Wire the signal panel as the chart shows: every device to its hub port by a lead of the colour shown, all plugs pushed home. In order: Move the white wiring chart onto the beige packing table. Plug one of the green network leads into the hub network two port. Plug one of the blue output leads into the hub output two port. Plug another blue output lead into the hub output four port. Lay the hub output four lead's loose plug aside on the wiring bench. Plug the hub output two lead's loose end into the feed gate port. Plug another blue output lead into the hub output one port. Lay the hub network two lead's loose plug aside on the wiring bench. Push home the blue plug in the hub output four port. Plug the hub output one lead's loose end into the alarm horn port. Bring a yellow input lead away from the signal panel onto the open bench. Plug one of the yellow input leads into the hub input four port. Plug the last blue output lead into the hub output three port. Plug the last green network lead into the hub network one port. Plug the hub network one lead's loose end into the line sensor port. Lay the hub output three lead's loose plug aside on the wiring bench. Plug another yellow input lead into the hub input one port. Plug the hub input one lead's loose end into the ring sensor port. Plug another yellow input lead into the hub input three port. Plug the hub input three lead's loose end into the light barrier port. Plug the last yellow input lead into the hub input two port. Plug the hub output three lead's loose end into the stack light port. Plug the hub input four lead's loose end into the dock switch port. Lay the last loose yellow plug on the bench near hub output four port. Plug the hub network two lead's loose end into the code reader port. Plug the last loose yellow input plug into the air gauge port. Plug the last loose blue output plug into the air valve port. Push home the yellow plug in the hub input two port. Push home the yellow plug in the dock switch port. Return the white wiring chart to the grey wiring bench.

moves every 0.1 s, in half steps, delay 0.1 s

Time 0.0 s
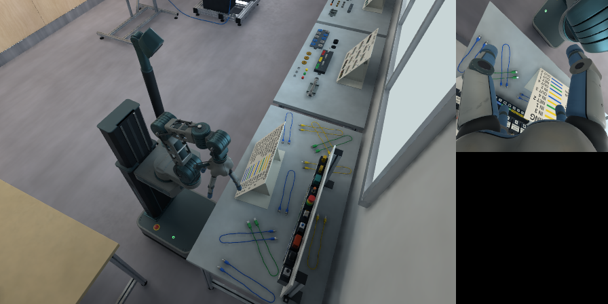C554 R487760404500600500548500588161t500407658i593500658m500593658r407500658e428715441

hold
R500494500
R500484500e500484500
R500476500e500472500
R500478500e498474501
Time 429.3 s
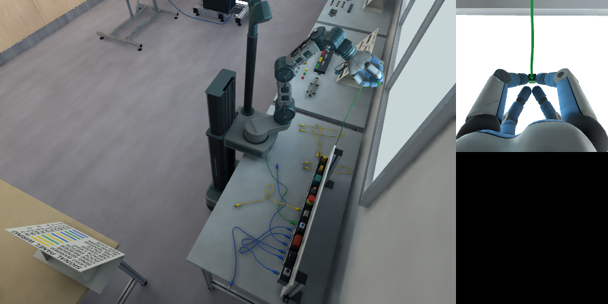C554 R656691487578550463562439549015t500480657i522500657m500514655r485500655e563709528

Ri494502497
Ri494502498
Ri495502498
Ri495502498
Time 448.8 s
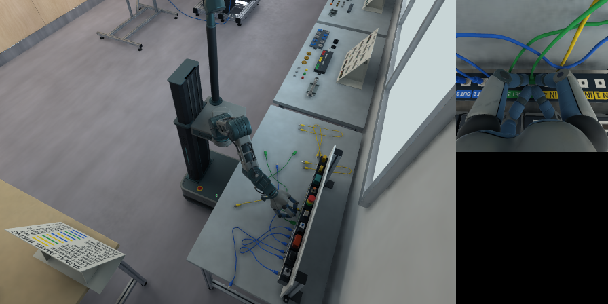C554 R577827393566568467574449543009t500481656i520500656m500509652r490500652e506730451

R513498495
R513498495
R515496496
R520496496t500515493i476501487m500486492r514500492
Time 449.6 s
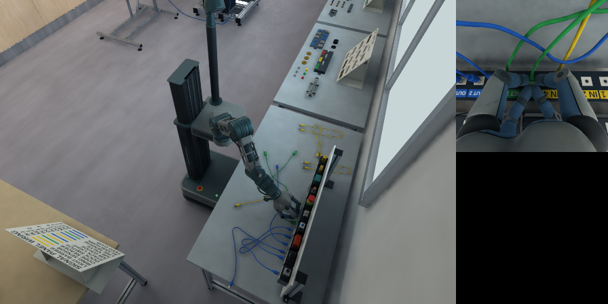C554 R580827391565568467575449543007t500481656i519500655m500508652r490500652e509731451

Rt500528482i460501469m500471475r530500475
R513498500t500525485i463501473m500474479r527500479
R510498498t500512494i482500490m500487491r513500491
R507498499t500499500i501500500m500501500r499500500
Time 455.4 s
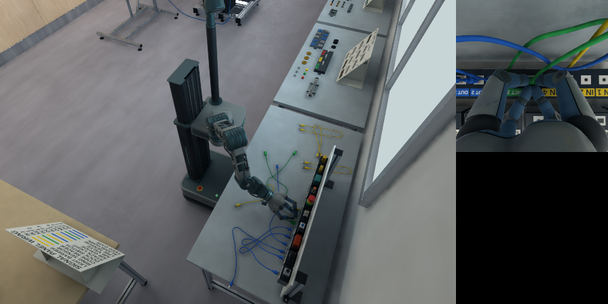C554 R579828392580547462560437549007t500482656i519500656m500508651r491500651e502739444

R527498491
R526498492
hold
hold
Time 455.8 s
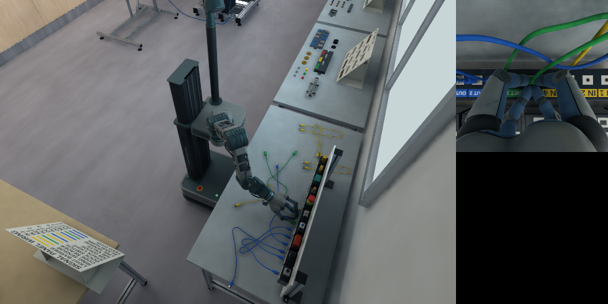C554 R580828391579547462561438549007t500482655i519500656m500508651r491500651e504739444

hold
R512498497t500526484i460500470m500473479r527500479
R505500498t500515492i475500484m500488491r513500491
R503500499t500499500i497500498m500508503r492500503
R500500500t500493502i507500501m500518506r483500506
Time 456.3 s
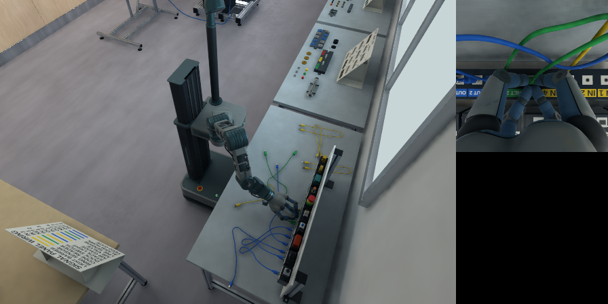C554 R580828391580546462560438550009t500481656i519500656m500509652r490500652e503739444

R500502500t500493502i507500501
R499502502t500493501i507500501
R500500500t500495501i506500501m500511504r489500504
R500500500m500511504r490500504
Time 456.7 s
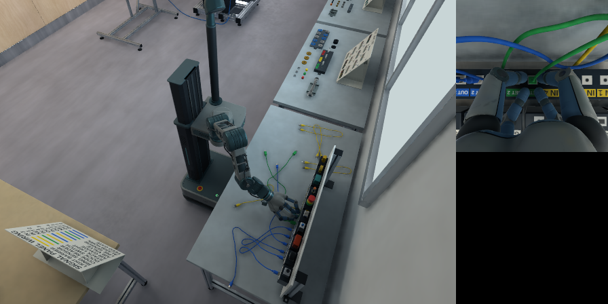C554 R579828391580546461560437550027t500474657i526500657m500520655r480500655e503740444

R496498505m500511504r490500504
R489496508m500510503r491500503
R483494512i501500500
R475488515i499500500m500501500r500500499
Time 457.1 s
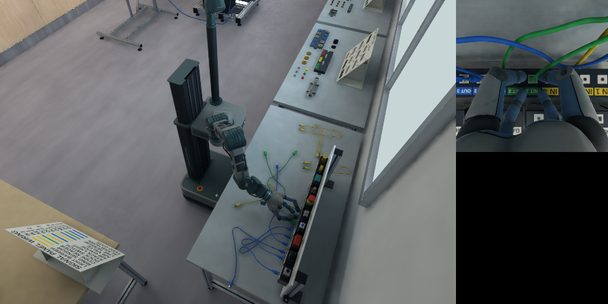C554 R577827392580546462560437550039t500472658i529500658m500530659r470500659e501739444

R467474522t500501500i498500500m500496499r504500499
R465460532500498500500t500502500m500495499
R466450552502492501500i498500500m500496499
R471448575503486504500
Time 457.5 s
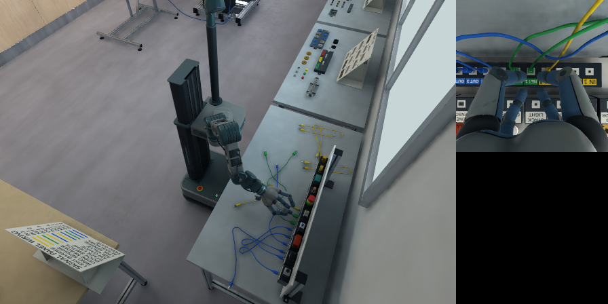C554 R570821398580546462560438551036t500473658i527500658m500528658r473500658e495733447

R483454590502476505500
R498466597503468508500
R511478596504464511500
R519486598503462512500
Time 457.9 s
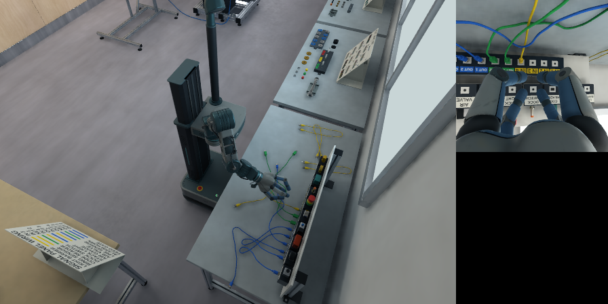C554 R567812417583550477553439559034t500474658i526500658m500527658r473500658e489723457

R525492599501460512500
R529496596502462510500
R533500596502462510500e516494521
R534504594501462512500
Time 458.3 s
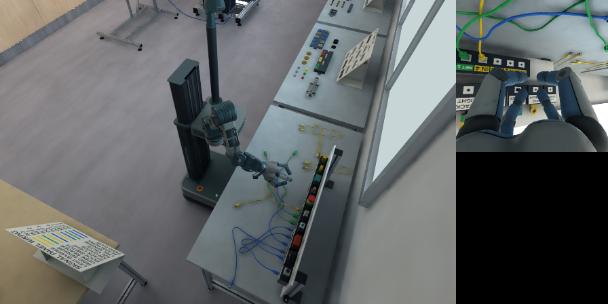C554 R572811439582557501540442572034t500474658i526500658m500527658r473500658e490719464

R533506592499462511500
R536508591499464511500
R538512592497464512500
R536512591497464512500
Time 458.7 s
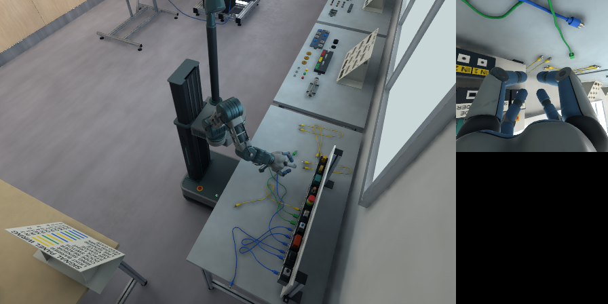C554 R580813459574564521523446581034t500474658i526500658m500527658r473500658e496718468

R538514587497464510500
R539518585496464509500
R537522585494464508500
R536524582494464508500
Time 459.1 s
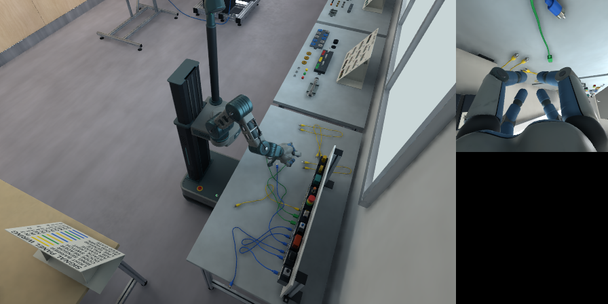C554 R587817478561570538505450586034t500474658i526500658m500527658r473500658e507718471

R536528577494464508500
R532534571493466510500
R525544559495472506500
R519548543496480503500
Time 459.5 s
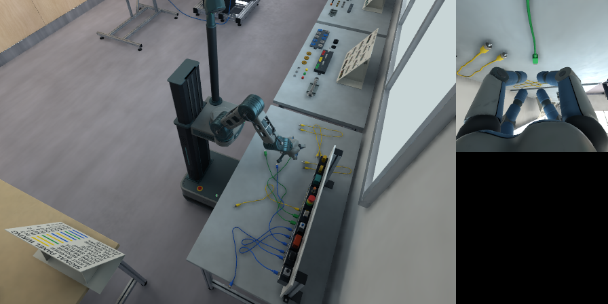C554 R594824495545575548485454587034t500474658i526500658m500527658r473500658e521721475

R509532522
R504510506497498501500
hold
hold
